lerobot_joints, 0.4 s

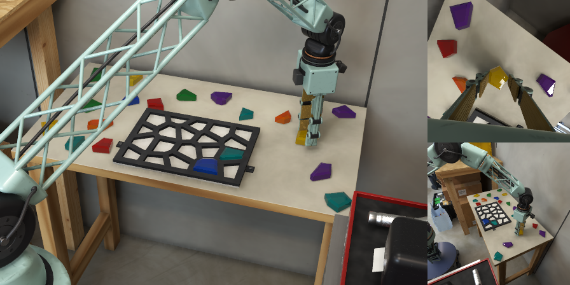R joints 29 59 71 0 51 -144, 878 -472 886, 0 0 -100, -91 -42 0, 59. Torso joints 161. Camera -609 -572 1935, 77 20 -60, 27 -96 2
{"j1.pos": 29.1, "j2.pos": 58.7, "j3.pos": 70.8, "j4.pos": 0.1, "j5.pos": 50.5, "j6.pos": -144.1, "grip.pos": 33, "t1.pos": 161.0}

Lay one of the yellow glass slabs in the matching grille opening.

{"j1.pos": 28.1, "j2.pos": 55.8, "j3.pos": 72.6, "j4.pos": -0.1, "j5.pos": 51.6, "j6.pos": -139.1, "grip.pos": 26, "t1.pos": 161.1}
